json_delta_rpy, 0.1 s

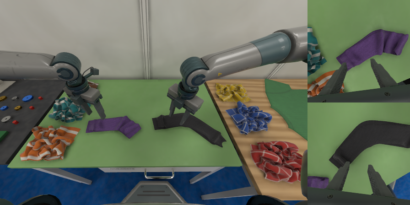R 441 -109 918, 4 4 -100, -70 -71 -6, 53. L 461 282 918, 1 3 -100, -32 -95 -3, 69. Base. Head 0 48. Camera 134 1 1371, 67 0 -75, 0 -100 0

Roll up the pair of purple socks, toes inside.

{"right": {"position": {"x": -2.2, "y": -15.0, "z": 0.3}, "rotation": {"roll": -0.3, "pitch": 0.2, "yaw": 0.0}}, "left": {"position": {"x": -2.1, "y": -14.8, "z": -2.7}, "rotation": {"roll": 0.0, "pitch": -0.1, "yaw": -1.5}, "grip": 0.58}}
